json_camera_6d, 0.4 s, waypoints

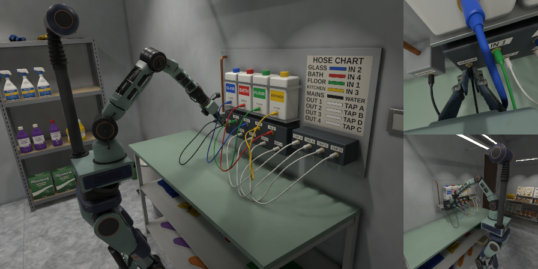R 130 -68 1661, 59 60 55, 52 25 -82, 15. Base. Camera 700, -6 -95 -32
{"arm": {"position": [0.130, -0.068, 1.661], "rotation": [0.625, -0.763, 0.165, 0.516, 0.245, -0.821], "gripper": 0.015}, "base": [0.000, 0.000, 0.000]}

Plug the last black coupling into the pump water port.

{"arm": {"position": [0.146, -0.071, 1.670], "rotation": [0.625, -0.763, 0.164, 0.516, 0.246, -0.821], "gripper": 0.008}, "base": [0.000, 0.000, 0.000]}
